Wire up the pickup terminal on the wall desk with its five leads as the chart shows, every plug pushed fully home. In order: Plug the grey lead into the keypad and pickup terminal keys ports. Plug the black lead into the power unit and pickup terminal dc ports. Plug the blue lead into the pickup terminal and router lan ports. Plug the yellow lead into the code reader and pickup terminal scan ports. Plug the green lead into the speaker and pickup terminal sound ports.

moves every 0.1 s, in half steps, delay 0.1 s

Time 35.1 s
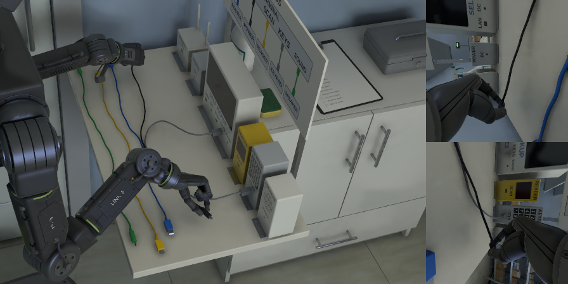C546 R523838524549571449572500569002t513529604i513550606m505537558r492534552l482533546e441821472 L471839658499571571400500498003t513474604i514453606m506463557r491466552l482467547e379815603

R464484638501456498500t501511496i502488496m500500498r500500498 L524492475498552499500t501488496i502512495m500500498r500500498l500499498
R464486638501456498500t502512496m500500498r500500498l500501498 L525494474498554499500i501511496m500500498r500499498
R464486638501456498500m500500498r500501498 L527496475498554499500r500499498
R466488636502456501500m500500498 L527496475498554499500m500499498l500499499
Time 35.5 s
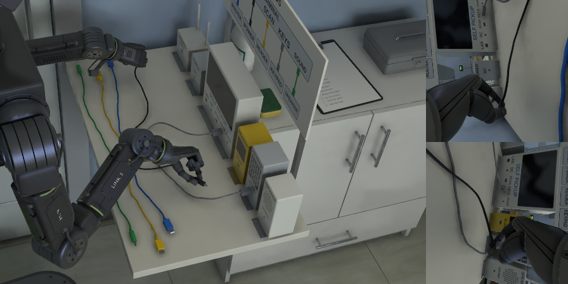C546 R518835547560570462553500585002t513529604i513549606m505537555r492534549l482534544e445821480 L475838654518571568404500526002t513473604i513453605m505463554r492466549l482466544e373807614

R466490632502454501500 L527496475500552500500
R468494621502456501500e547484544 L526496476498550499500
R477496584502466501500e544486528 L517496482500536500500t501490497i502512495r500499499
R487498544m500501499r500501499l500501499e533490512
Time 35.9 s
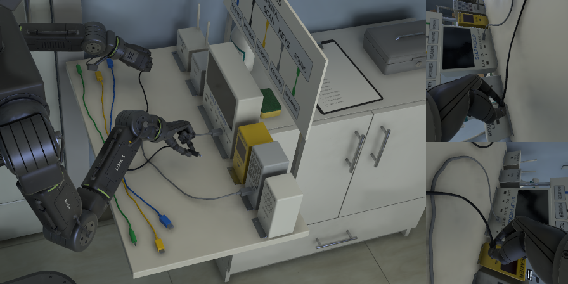C546 R513834569568570477531500595002t513529604i513549606m505537553r492535548l482535543e449819490 L480837650537571560415499553003t513473604i513453606m505462553r492465548l482465543e372797626

hold
Rt501510497i502490496 L499498497t501493498i501508497r500499499
R498498499t500506499i501493498r499501500 L499498497t501496499i501505499m500500501r500499500
Rt500505499i500495498m500499502r499500501l501499501 Lm500501502r500500501l500500501
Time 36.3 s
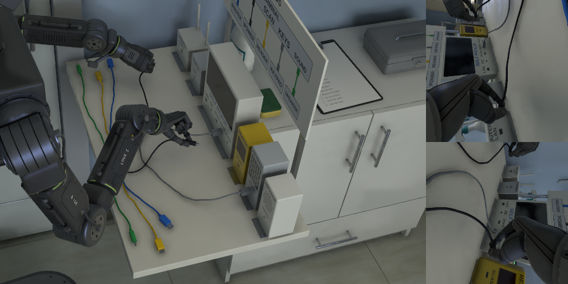C546 R512834575569571483523500597002t513529604i513549606m505538552r492535547l482535543e453818491 L482837649542571557420499560003t513474604i513453605m505462553r492464547l482465543e373793630

Rr500500502l501499502 Lr500501502l501501501
Ri501494498m500499503 Lt500495499m500501502e502516487
Le504544462
Le509570434
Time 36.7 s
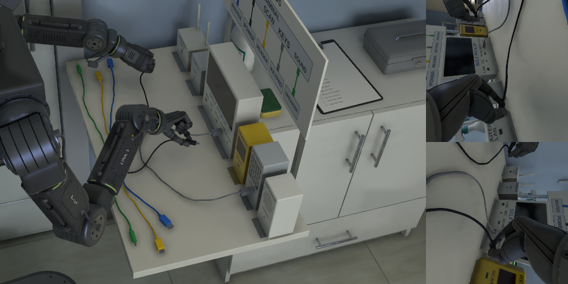C546 R512834575569571484523500597003t512528604i513550605m505537554r492535549l482535544e453818491 L482837649542571557420500560003t513474604i514453606m506463555r492465549l482466544e373793630

Le519586411
L499498497500500500500e531588398
L498498499t501494498i501506497l500500501e546586389
Lt501492498i501508497e560578383
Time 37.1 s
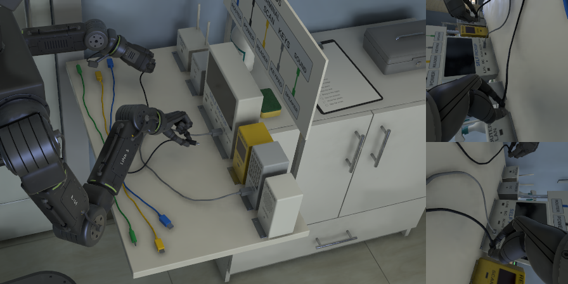C546 R512834575569571484523500597003t512528604i513550605m505537556r492535549l482535544e453818491 L482837649543571556420500560003t513474604i514453606m506463555r492465549l482466544e375805618

Lt501491498i501509497m500499499r500499499l500499499e574570381
Lt501490497m500499498e586558380
Lt501489497i502511496r500499498e590542392
L498500496i502512495l500500499
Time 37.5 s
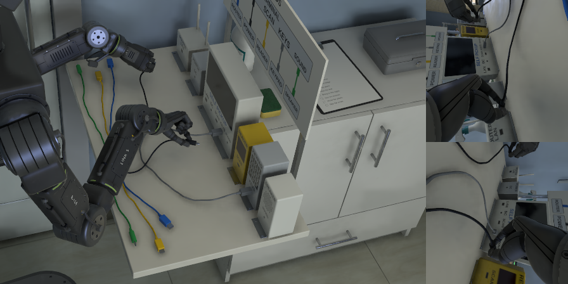C546 R512834575569571484523500597003t512528604i513550605m505537556r492535549l482535544e453818491 L482837649543571556420501561003t513474604i513453606m506462555r492464548l482465544e385817600

Lm500500499
Le518504484
Lt500492498i501507498
L499498497t500495499i500504499m500500501r500500501
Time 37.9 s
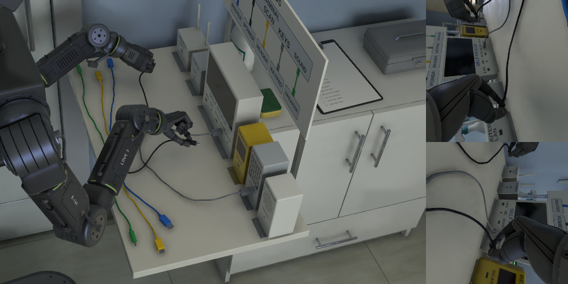C546 R512834575569571484523500597003t512528604i513550605m505537556r492535549l482535544e453818491 L482837649543571556420500560003t513474604i514454605m506462553r492464547l482465543e393819591

Li501504499r500501501l500500501
Li501505498m500501502r500501502
R498500503500496500500 L502498497500502500500m500501502l500501502
R491502530500484500500e535490502 L510496490500516500500e484490538
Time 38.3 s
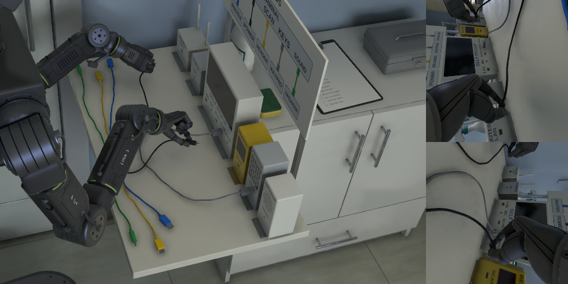C546 R512834575569571484523500597003t512528604i513550605m505537556r492535549l482535544e453818491 L482837649542571556420500560004t513474604i513452606m506462554r492464548l482465543e393820590

R484504559500468500500e552482509 L518496484500532500500e482482558
R481506581500456500500e560476519 L523498480500544500500
R477508591500450500500t502507498e553474529 L527498477500550500500t501493498i501506498
R478508594500450500500t502509498i501492498 L528496476500552500500t501492498i501507498m500500499l501499499e512474564
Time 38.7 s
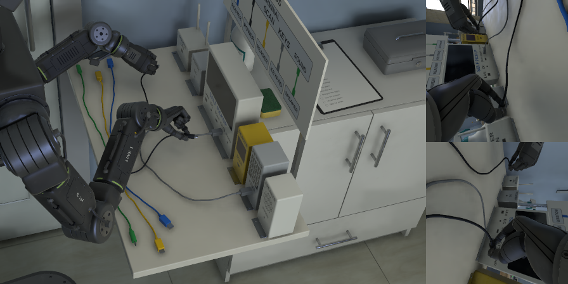C546 R510834582571570492510500599003t512528604i513550605m505537556r492535549l482535544e459816492 L484837647549571551428500570003t513474604i514453605m506463556r492465549l482466545e391818597

R475508594502448501500t502510497i501491497m500501499r500500499l500500499 L528496476500554500500t501491497i501509497r500499499e510468574
R479508592502448501500t501510497i501490497m500501498 L527498477498554499500t501490497i501510497m500499498r500499498e509458583
R483514585502452501500t501511496i502488496r500501498 L527504482498550499500t501489497i502511496l500499499e513454584
R497528568502464501500t501512496m500500498 L529520489498536499500i502512496m500499498e521460565
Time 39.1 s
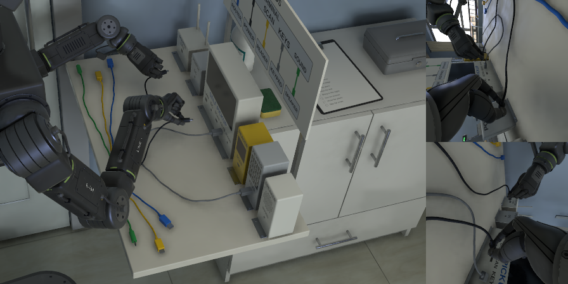C546 R507836598570570511483501599002t513529604i513550606m505538555r492535549l482535544e467812498 L490837643562571535451499587003t513473604i513453606m506463555r492464549l482465544e393813608

R508538544502478501500l500501499e532470531 L529534496500522500500l500500499
R514532522e524480519 L523530499t501489496
hold
hold
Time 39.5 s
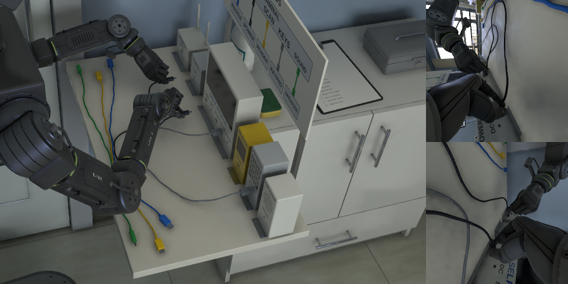C546 R507841608567570522468501595002t513529604i513550606m505538553r492536547l482535543e472807504 L495841642567571524466500594003t513474604i513453606m506462553r492464548l482465543e396808615

Rt501508497i501492497 Lt501492498i501507497
Rt501505498i501495498m500500501r499500501l500499501 L498498496t501495499i501504498m500501501l500500501
Rm500500502r500499501 Lm500501502r500501501
Rr500499502l500499502 Lr500501502l500501502
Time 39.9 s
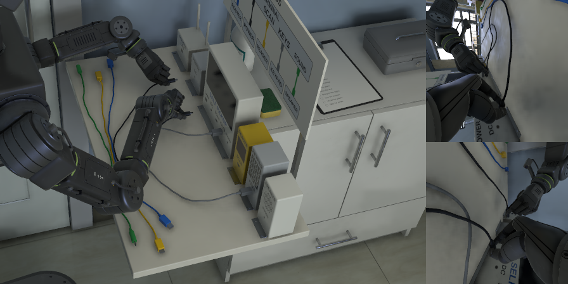C546 R507842608567571523467500595002t513529604i513550605m505538553r492536547l482535543e473807504 L495842641567571524466500594003t513474604i513453605m506462553r492464547l482465543e397808616

Rm500499502 L499498497t500495499m500500502
R513498502501498498500 L514498505
R537498510502496497500 L537498513500502500500
R554498517503496495500e542460524 L554498520
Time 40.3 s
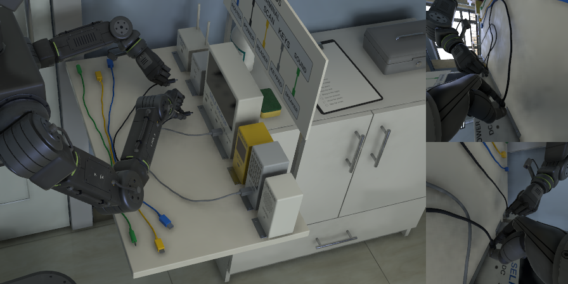C546 R508842608567570523467500594002t513529604i513550605m506537555r492535549l482534545e473806504 L496842641567571524466500594003t513474604i514452605m506463555r492465549l482466545e397808616

R561498517502496497500e544454528 L561498520500504500500
R555498515501498496500i501494499e539456524 L554496517t501494498i501506498
R541496511t501507498i501492498e529464522 L540496513t501492498i501507498
R527496506t500506499i500493499e524470519 L527496506t501491497i501509497m500500499r499499499l500499499
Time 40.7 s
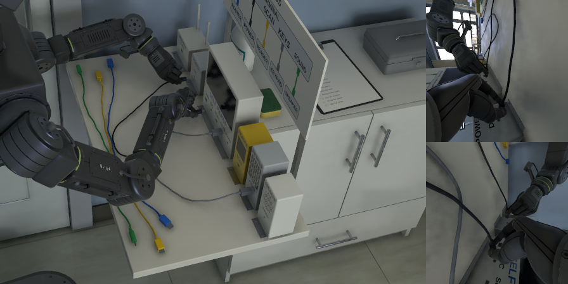C546 R517842612568569525465500594002t513529604i513550605m506537555r492535549l482534545e479800508 L505842645567571522468500595003t513474604i514452605m506463556r492465549l482466545e408805617

R518496505t500505499i500494498e519474515 L519496503t500493498i501508498m500500498r499499498
R513498502 L513496502t500496499i501505499m500500499r500500499
Lm500500501r500501500l501500500
Rt500507498i501494498 Lt500494499i501507498
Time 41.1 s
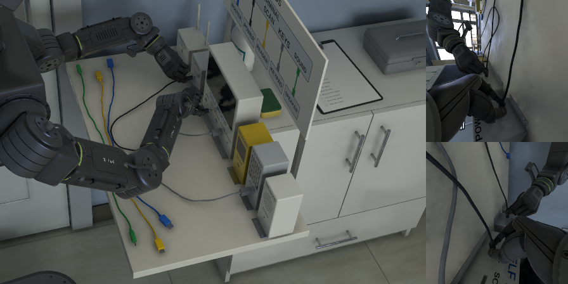C546 R521842613569568525465501594002t513528604i513549606m506537556r492535549l482534545e482796510 L508842646567571522468500595003t514473604i514452606m506463554r491464548l481465544e413803618

Rt499509498i501493498 Lt499493498m499500500
Rt499510497i501492497m500501499r500500499l501500499 Lt499492498i501509497m500500499r500499499
Rt500511497i502490497m500501498r500501498 Lt499490497i501510496m500500498l500500499
R503498499t500515495i503485495 L503500499t500486495i502514494
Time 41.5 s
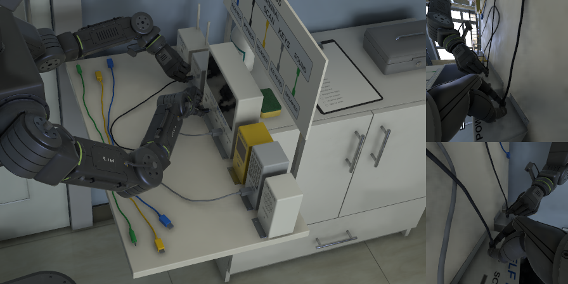C546 R521842613569568525465500594002t514529605i513549605m506537555r492535549l482534545e482796510 L509842646567571522468500595003t514473604i514453606m505463555r491465549l482465544e413802618

R507498500t501523490i504478490 L506500502t501478491i504522489
R510498500t501525488i504475487l500501499e511484505 L509500504t502475489i505524487
R514500497t501526488i504474487m500500499e515480506 L511500505t501475489i505525487
R517500497 L513498506r500500499
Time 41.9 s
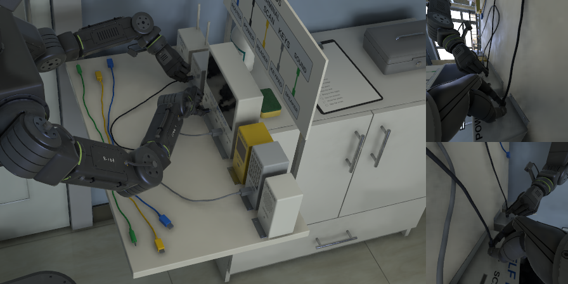C546 R521842613569568525465500594001t514530604i514549606m506538554r492536548l482535544e483795510 L509842646567571522468500595001t514472604i514454605m506463554r492464548l482465543e414802618

hold
R514502497
R513502499500500500500
hold
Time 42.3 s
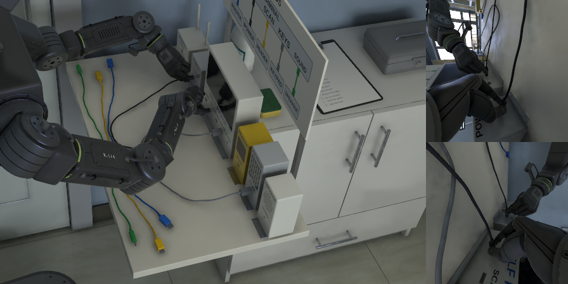C546 R522842613569568526465500594000t514530604i513549606m506538553r492536547l482535543e484793511 L510842647567571522468500595001t514472604i514454605m506463554r492464547l482465543e416801618

R511502498
hold
R514504497t502531484i507469482 L512502503t501471485i506530481m500499499
R520504499t502532482i507467480 L515502506t501469484i506532480
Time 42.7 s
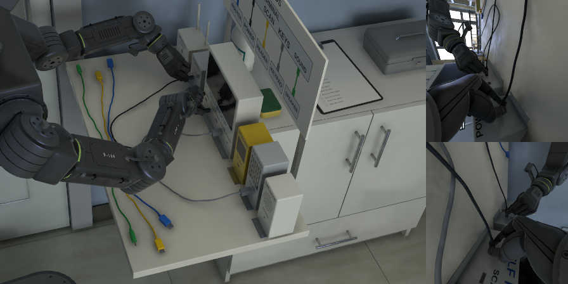C546 R522842613568568526464500593000t514530604i513549606m506538553r492536547l482535543e485793511 L510842647567571522468500595001t515472604i514454605m506463554r492464547l482465543e416801618

R524504500e510482510 L522502507
R529504500e514476512 L526500508i506532480
R532504500e515474513 L528502509
R529506500e512478511 L519508508t506481490i505524485
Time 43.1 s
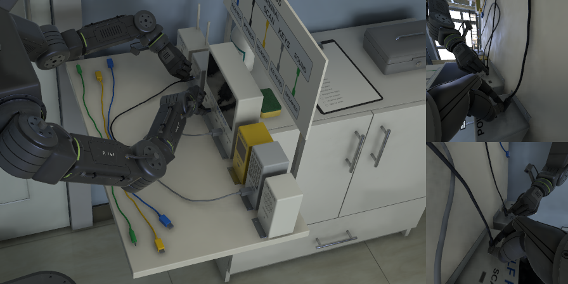C546 R523841613569568526464500593000t515531604i514549606m506538553r492536547l482535543e486791512 L511841648568570522469500595000t510464601i515459604m506462553r492464547l482465543e418800619

R527506499e510480510 L512506511t507490496i504518490m500501501
Rt502529483e509484508 L510506510t506498500i501505498r500500501
R518512495t505521488i506473483 Lt506497500i501503500m500501502l500500501
Rt506515492i505476486 Lt504512507i497486507m500501509r500502508l500502507
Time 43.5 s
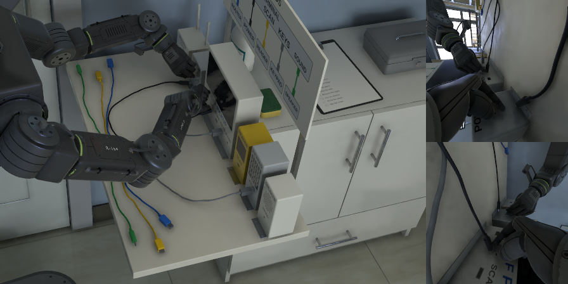C546 R526841615568568527464500593000t509542599i514544604m506538553r492536547l482535543e488788513 L514842649567571522468500595000t509456598i517472598m506462553r492464547l482465543e421798619

Rt506510496i504482491m500500501
Rt505505499i502487494r500499501l500499501
Rt505499501i502492497m500500502r500499502l500499502 Lt504510505
Rt504495503i500496499m500499503r500499503 Lt503509504i499492503r500500501
